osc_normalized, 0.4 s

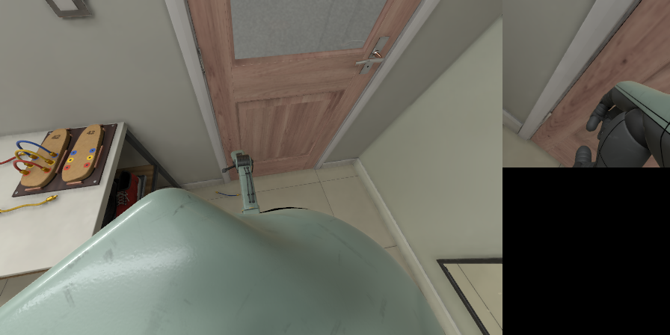R 409 464 497, 0 0 -100, 55 83 0, 14, tips 22 33 129, 23 80 131, 8 52 90, -13 48 80. Base. Head 43 60. Camera 79 45 1394, 37 34 -87, 68 -74 0

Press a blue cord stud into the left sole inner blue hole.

[0.001, 0.001, -0.227, 0.000, 0.000, 0.000, 0.76, 0.000, 0.000, 0.000, 0.000, 0.000, 0.000, 0.000, 0.000, 0.000, 0.000, 0.000, 0.000, 0.000, 0.000, 0.000, 0.000, 0.000]
